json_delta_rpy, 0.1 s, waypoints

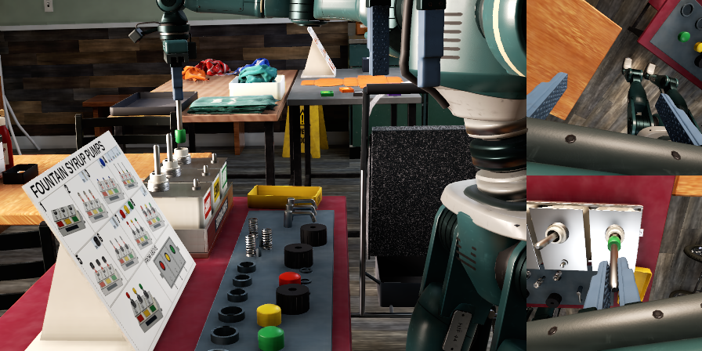R 397 -664 269, 0 1 -100, -9 -100 -1, 10. L 321 340 409, 0 0 -100, 0 -100 0, 110. Base. Camera 679 1116 499, -25 -94 -23, -96 26 -3

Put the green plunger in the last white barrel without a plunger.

{"right": {"position": {"x": 1.1, "y": -0.9, "z": -0.1}, "rotation": {"roll": -0.3, "pitch": 0.0, "yaw": 0.1}, "grip": 0.00}, "left": {"position": {"x": 0.2, "y": 0.8, "z": 0.2}}, "base": {"forward": 0.3, "left": 0.2, "turn_left": 0.0}}
